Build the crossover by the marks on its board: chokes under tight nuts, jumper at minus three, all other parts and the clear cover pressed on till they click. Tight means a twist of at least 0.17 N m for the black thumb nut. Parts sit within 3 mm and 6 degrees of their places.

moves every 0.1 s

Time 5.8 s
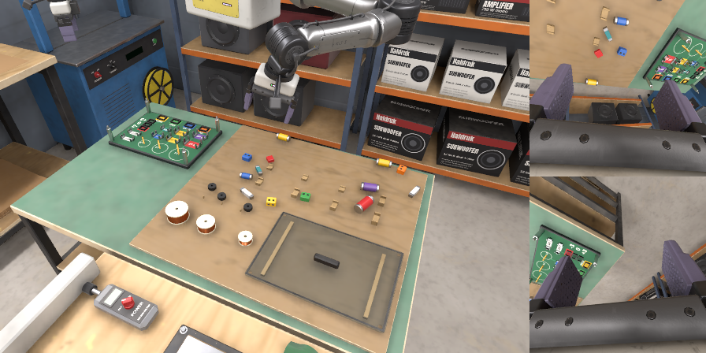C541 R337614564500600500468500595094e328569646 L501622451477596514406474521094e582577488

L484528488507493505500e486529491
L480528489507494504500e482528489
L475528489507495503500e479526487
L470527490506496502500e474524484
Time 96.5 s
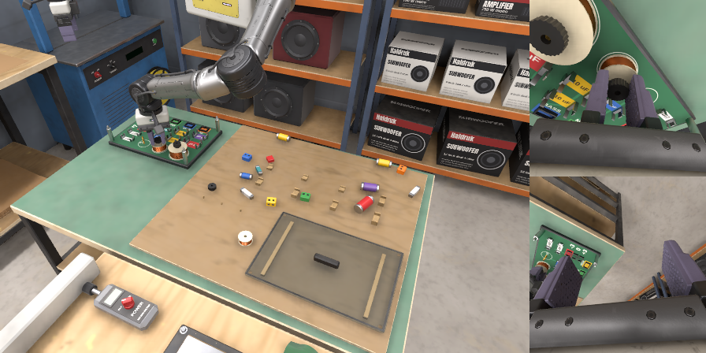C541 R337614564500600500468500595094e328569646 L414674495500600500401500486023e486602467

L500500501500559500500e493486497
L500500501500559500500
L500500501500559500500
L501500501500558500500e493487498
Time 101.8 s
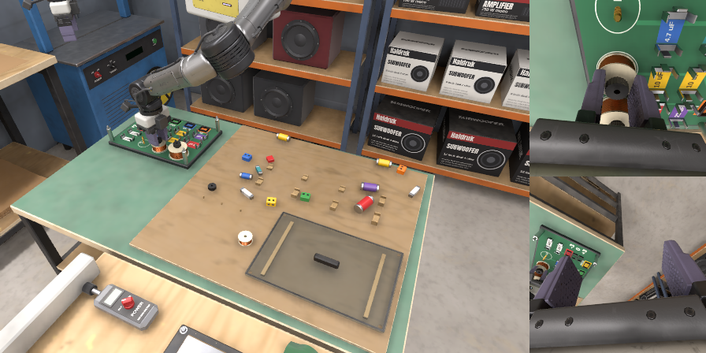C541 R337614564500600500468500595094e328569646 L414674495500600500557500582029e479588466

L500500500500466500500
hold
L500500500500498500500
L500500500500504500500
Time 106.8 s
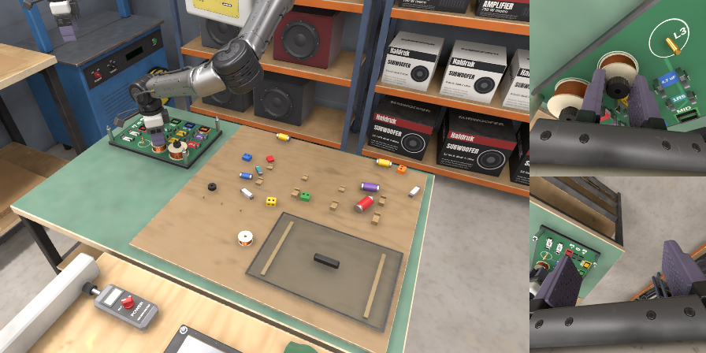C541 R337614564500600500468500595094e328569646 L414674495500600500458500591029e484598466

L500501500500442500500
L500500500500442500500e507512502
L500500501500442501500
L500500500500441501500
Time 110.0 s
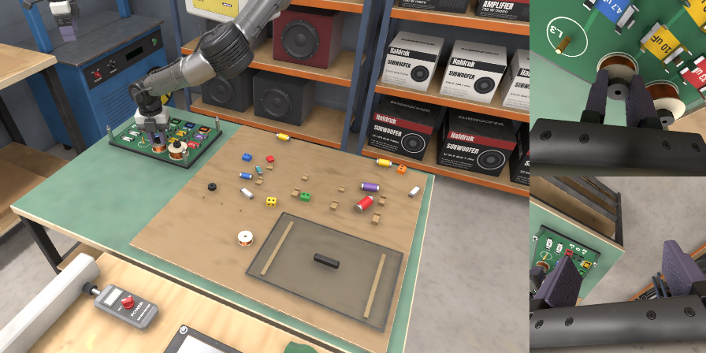C541 R337614564500600500468500595094e328569646 L414674495500600500600500505023e478588466

L500500500500559500500
L500500501500560500500e493489501
L500500501500560500500
L500499500500560500500
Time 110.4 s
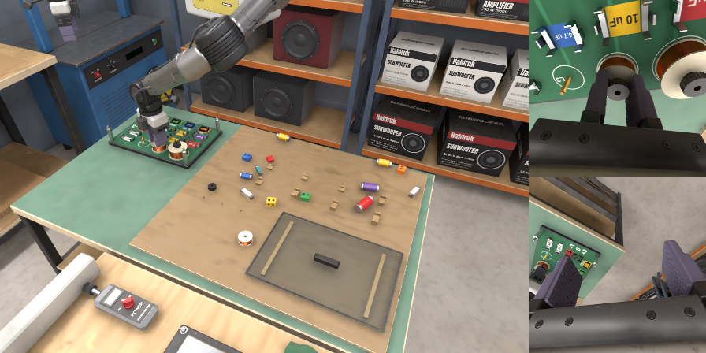C541 R337614564500600500468500595094e328569646 L414675495500600500564500423024e476583466

L500499500500559500500
L500499500500559500500e495491501
L500500500500559500500
L499500500500556500500e493490502
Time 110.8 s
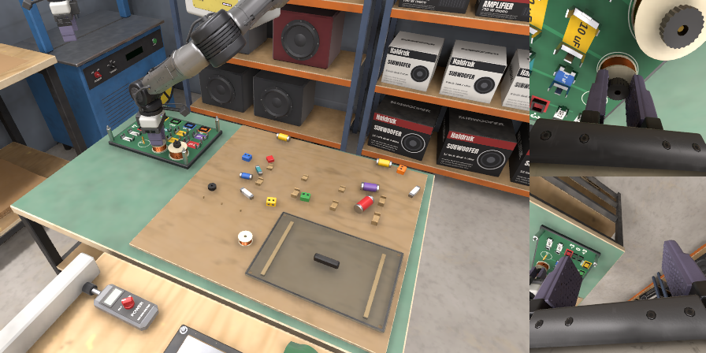C541 R337614564500600500468500595094e328569646 L414675495500600500487500401024e474581466

L500500500500537500500
L500500500500516500500
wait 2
L500500500500500500510
L500500500500500500506
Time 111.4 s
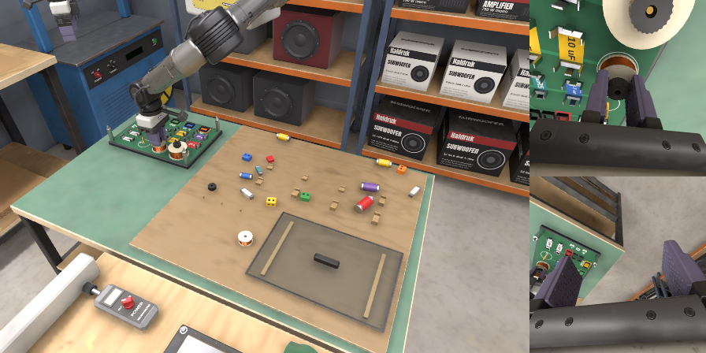C541 R337614564500600500468500595094e328569646 L414675495500600500465500406023e473579467

hold
hold
hold
hold
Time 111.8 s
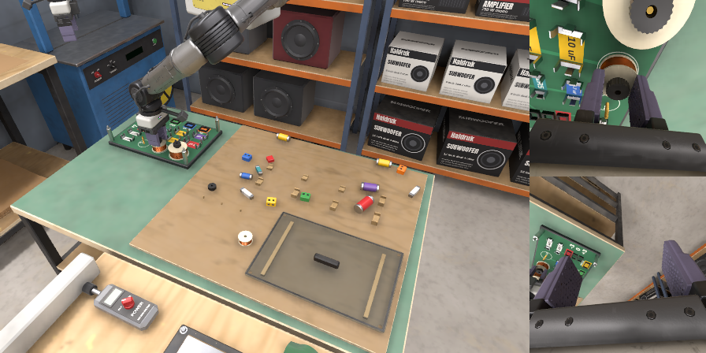C541 R337614564500600500468500595094e328569646 L414675495500600500465500406029e473579467

hold
hold
L500500500500477500500
L500500500500454500500
L501500500500443500500e506506498
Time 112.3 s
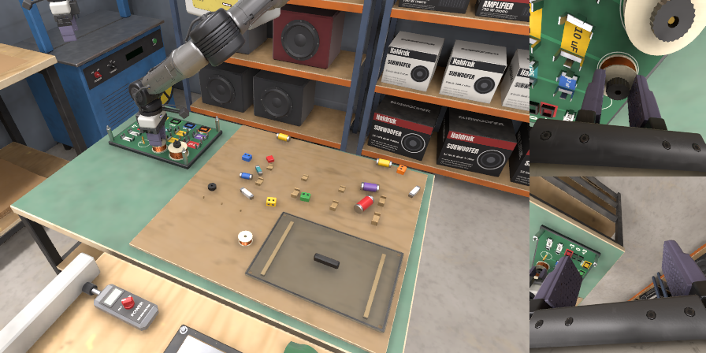C541 R337614564500600500468500595094e328569646 L414675495500600500495500400029e474580466

L500500500500442500500
L500500500500441500500
L500500500500441500500e505508499
L500500500500442500500
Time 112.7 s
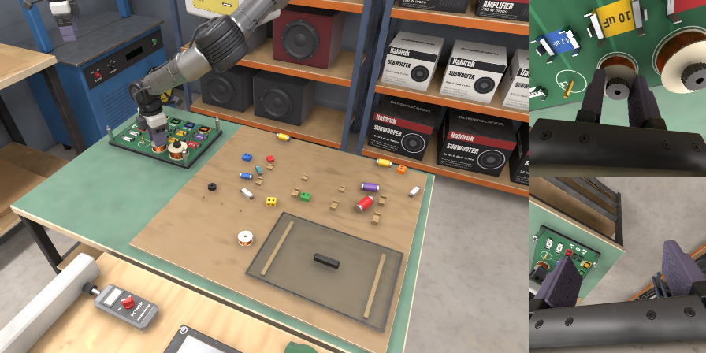C541 R337614564500600500468500595094e328569646 L414674495500600500570500429029e476584466

L500500500500442500500
L500500500500441500500
L500500500500442500500e504508500
L500500500500442500500
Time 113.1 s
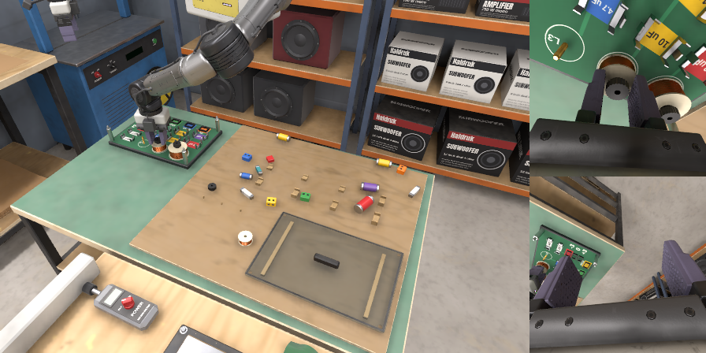C541 R337614564500600500468500595094e328569646 L414674495500600500600500503029e478588466

L500500500500442500500
L501500501500441500500
L500500500500441500500e505509500
L500500500500441500500
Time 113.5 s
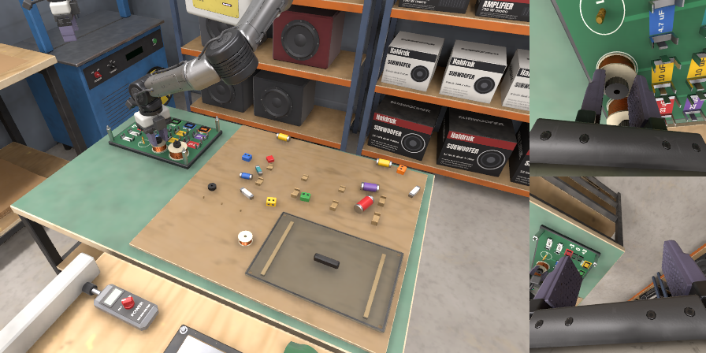C541 R337614564500600500468500595094e328569646 L414674495500600500565500576029e481592466

L499500500500442500500
L500500500500442500500
L500500500500441500500e507510501
L500500500500441500500
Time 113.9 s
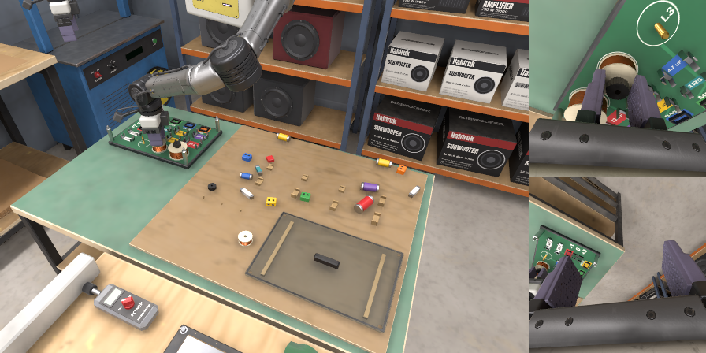C541 R337614564500600500468500595094e328569646 L414674495500600500488500599029e484597466

L500500500500442500500
L501501500500442500500e507512502
L500500500500441500500
L500500500500441500500
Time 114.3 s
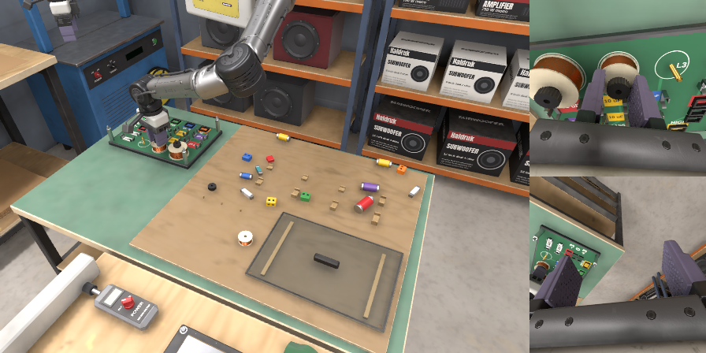C541 R337614564500600500468500595094e328569646 L414674495500600500419500558029e486601467

L500500500500442500500e506513503
L500500500500442500500
L500500500500442500500
L500500500500441500500e506514505
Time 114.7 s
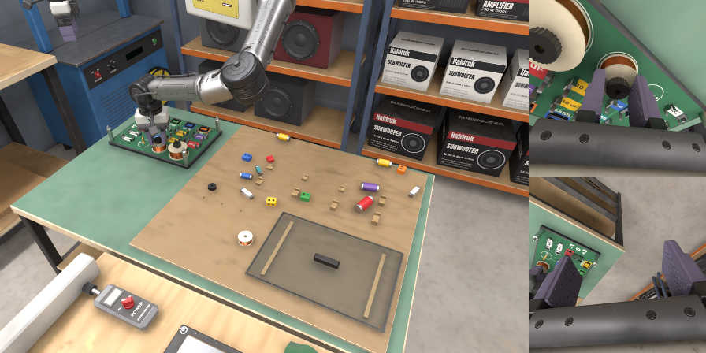C541 R337614564500600500468500595094e328569646 L414674495500600500402500479029e489608469

L500501501500445500471
L500500500499465500500
L500500500500486500500
L500500500
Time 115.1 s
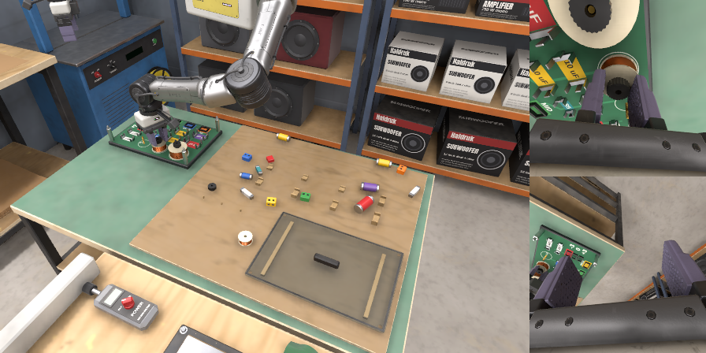C541 R337614564500600500468500595094e328569646 L414674495500600500426500433027e490611470

hold
hold
L500500500500504500500
L500500500500523500500
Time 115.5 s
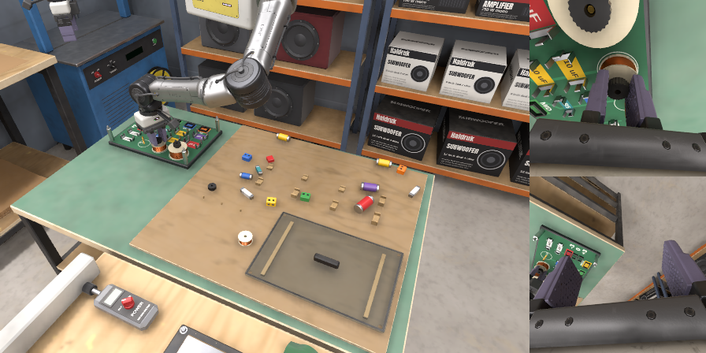C541 R337614564500600500468500595094e328569646 L414674495500600500425500434023e490611470

L500500500500545500500e495487495
L500500500500557500500
L500500501500559500500
L500500501500559500500e493484495
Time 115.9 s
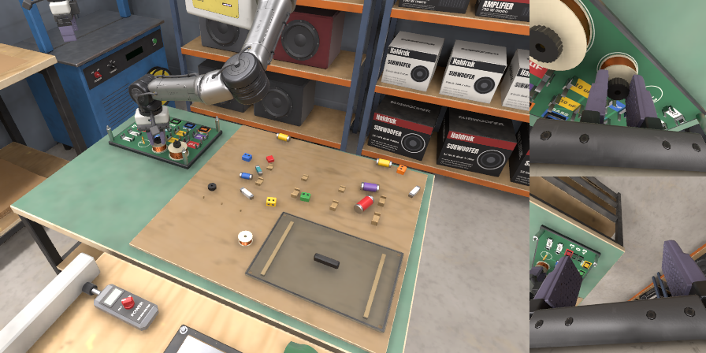C541 R337614564500600500468500595094e328569646 L414674495500600500400500497023e488606469

L500500501500560500500
L500500499500560500500
L500500500500560500500e494486497
L500500500500560500500
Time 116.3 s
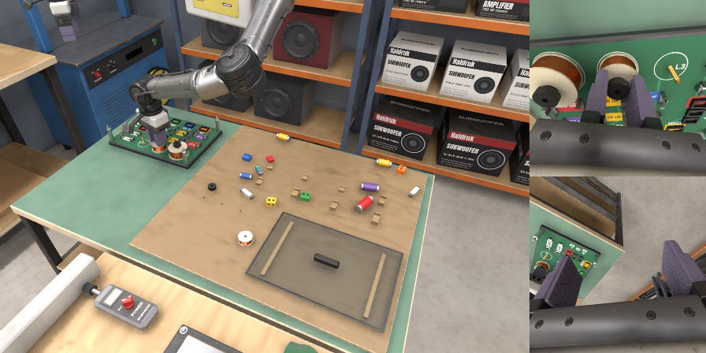C541 R337614564500600500468500595094e328569646 L414674495500600500424500564024e486600467

L500500500500559500500
L500500500500560500500e491486498
L500500500500559500500
L500500500500560500500
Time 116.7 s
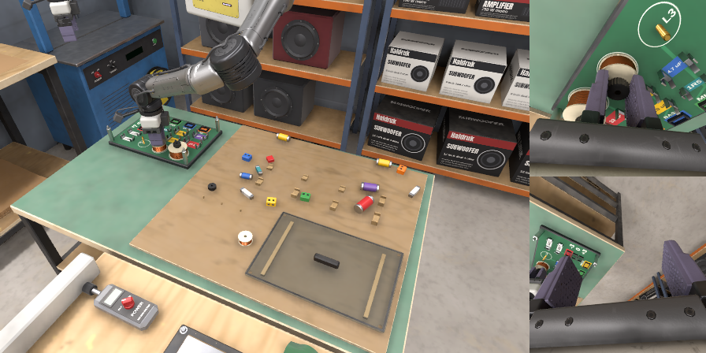C541 R337614564500600500468500595094e328569646 L414674495500600500506500600024e483595466

L500499500500559500500
L500499500500560500500e493487499
L500499500499560500500
L500500500499560500500
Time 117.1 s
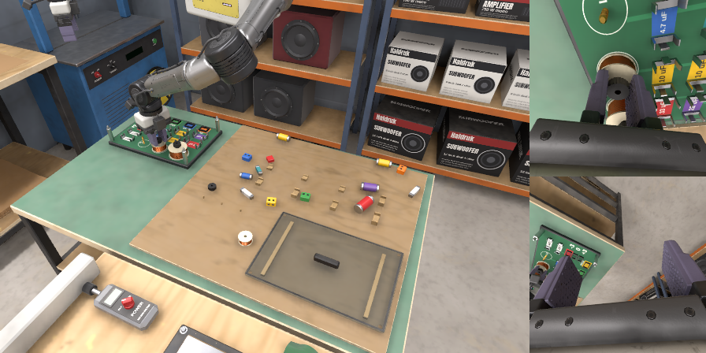C541 R337614564500600500468500595094e328569646 L414674495500600500571500570023e480590466

L500500500500559500500e493488500
L500500500500559500500
L500500500500559500500
L500500501500560500500
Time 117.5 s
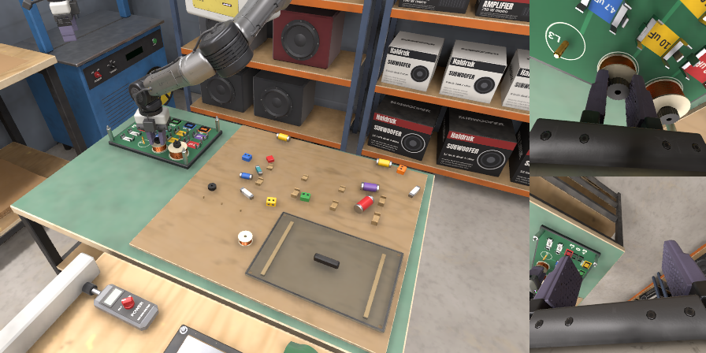C541 R337614564500600500468500595094e328569646 L414674495500600500600500496024e478586466

L500500500500560500500e493489501
L500500500500560500500
L500499500500560500500
L500499500500560500500e494490501
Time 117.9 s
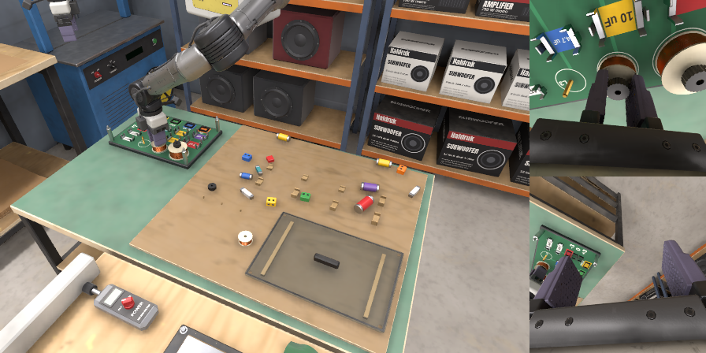C541 R337614564500600500468500595094e328569646 L414675495500600500564500423024e475583466

L500500500500560500500
L500500500499559500500
L500500500500555500500
L500500500500537500500
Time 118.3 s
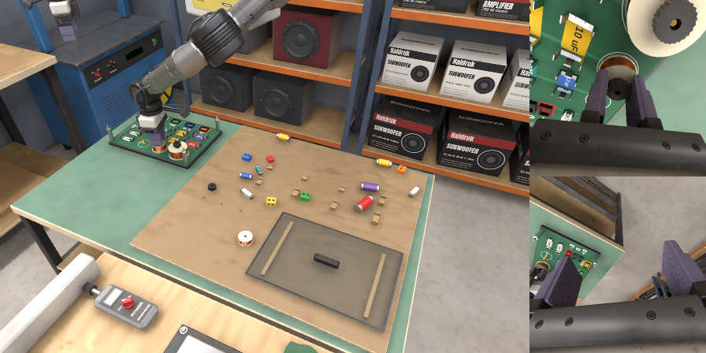C541 R337614564500600500468500595094e328569646 L414675495500600500479500402024e473580466

hold
hold
L500499500500501500500
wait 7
L500498500500500500510
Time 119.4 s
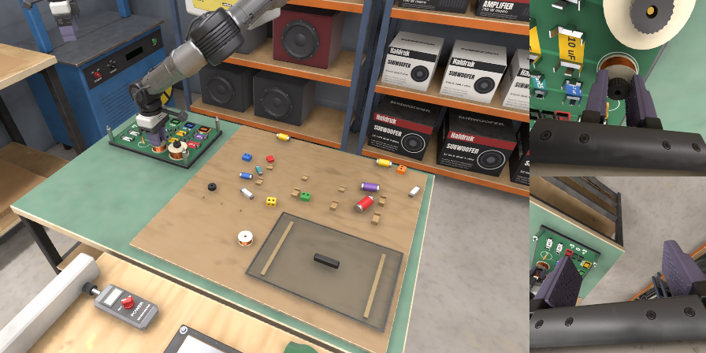C541 R337614564500600500468500595094e328569646 L414675495500600500465500406023e473580467

L500498500500500500506
hold
L500499500
hold
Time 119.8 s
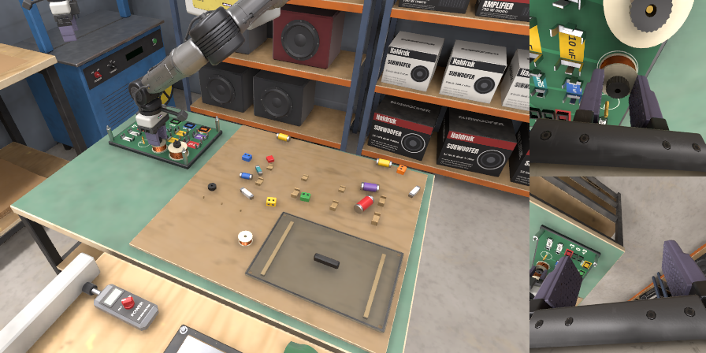C541 R337614564500600500468500595094e328569646 L414674495500600500465500406029e473579466

hold
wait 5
L500501500
Le497496501
hold
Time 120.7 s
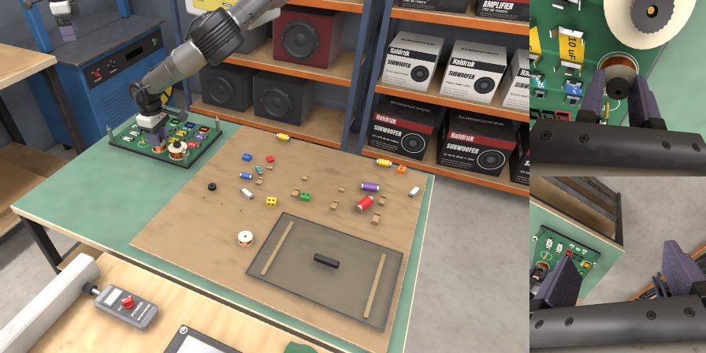C541 R337614564500600500468500595094e328569646 L414675495500600500465500406029e473579467

hold
hold
L500500500500477500500
L500500500500454500500
